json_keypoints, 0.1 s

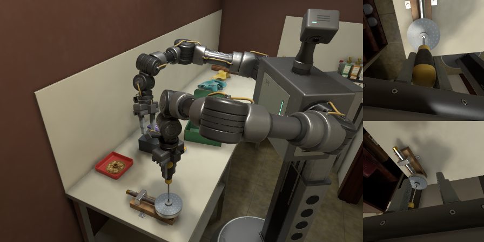R 608 -122 266, -5 39 -92, -71 -66 -24, 46. L 538 130 247, 0 0 -100, -78 -62 0, 29. Base. Camera 591 825 908, -11 -84 -53, -99 12 3
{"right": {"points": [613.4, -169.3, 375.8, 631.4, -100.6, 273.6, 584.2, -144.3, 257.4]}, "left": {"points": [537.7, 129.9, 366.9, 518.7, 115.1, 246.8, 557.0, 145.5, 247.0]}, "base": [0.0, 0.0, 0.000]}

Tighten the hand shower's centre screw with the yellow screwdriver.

{"right": {"points": [613.3, -169.5, 375.5, 631.3, -100.7, 273.2, 584.1, -144.4, 257.1]}, "left": {"points": [538.4, 130.8, 364.2, 530.3, 124.1, 244.2, 546.0, 136.7, 244.1]}}
